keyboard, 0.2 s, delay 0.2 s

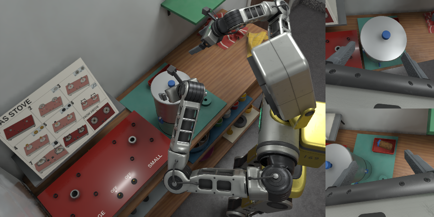R 65 898 905, -61 75 27, 40 0 91, 110. L -33 890 657, -29 74 61, 90 0 43, 110. Base. Camera 1276, -8 84 54, 100 9 0

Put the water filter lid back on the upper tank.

L> s1
